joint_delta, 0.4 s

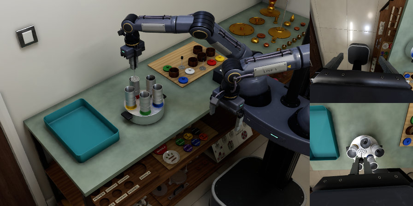R joints 7 42 -67 57 28 83 27, 443 -583 1091, 0 0 -100, -100 -6 0, 12. L joints -41 37 -4 79 -14 77 41, 445 -33 1129, 0 0 -100, 0 -100 0, 110. Torso joints 575. Base. Camera 1230 483 2011, -49 -57 -66, -75 66 -2

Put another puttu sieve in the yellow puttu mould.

R519545526401518543560488 L500499500501500500500500 B500500500
